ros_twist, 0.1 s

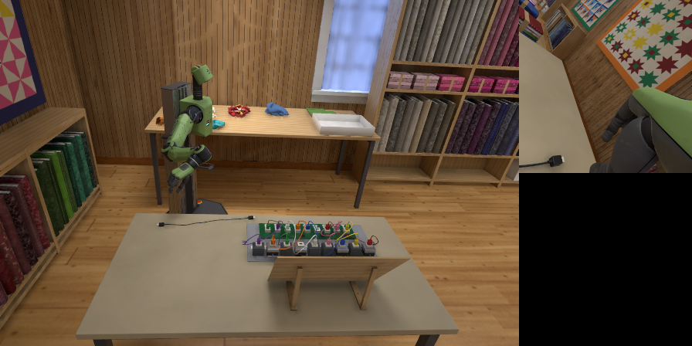R 326 -755 1001, -31 -29 -91, -23 -90 37, 18, tips 15 24 124, 15 70 126, 7 44 74, -10 40 66. Base. Camera 1069 -1842 1801, -26 84 -47, 95 32 6

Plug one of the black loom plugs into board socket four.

twist: {linear: {x: 0.015, y: -0.004, z: 0.001}, angular: {x: 0.04, y: 0.08, z: 0.07}}
gripper: {position: 0.018}
thumb: {thumb_x: 0.000, thumb_y: 0.000, thumb_z: 0.000}
index: {index_x: 0.000, index_y: 0.000, index_z: 0.000}
middle: {middle_x: 0.000, middle_y: 0.000, middle_z: 0.000}
ring: {ring_x: 0.000, ring_y: 0.000, ring_z: 0.000}
cmd_vel: {linear: {x: 0.000, y: 0.000}, angular: {z: 0.00}}
